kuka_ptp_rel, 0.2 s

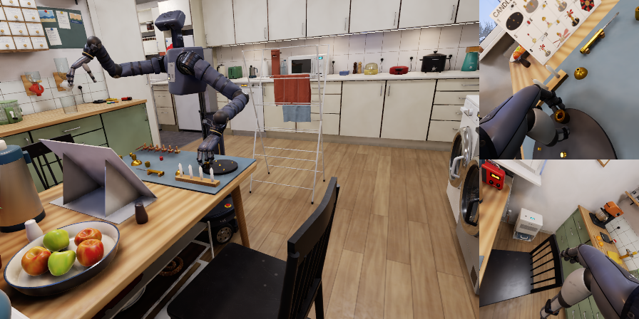R joints 85 19 -57 90 50 -103 55, 607 -61 1187, 0 0 -100, 100 0 0, 96, tips 15 -12 123, 21 106 124, 4 106 125, -13 107 122, -28 104 102. L joints -46 31 50 97 68 -50 -27, 224 619 798, -1 0 -100, -96 -28 1, 33, tips 14 -23 124, 24 -70 126, 6 -70 126, -10 -40 65, -22 -40 59. Torso joints 738. Base. Camera 719 1753 1270, -48 -80 -35, -84 53 -7

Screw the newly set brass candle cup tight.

R: PTP_REL {A1 -0.05, A2 -0.03, A3 -0.05, A4 0.04, A5 -0.05, A6 0.01, A7 0.06}
L: PTP_REL {A1 6.29, A2 -6.78, A3 0.53, A4 6.07, A5 -22.92, A6 -5.03, A7 25.29}
L: GRIP(32.5)
L: SET_little({little_x 0.9, little_y 0.5, little_z 0.9})
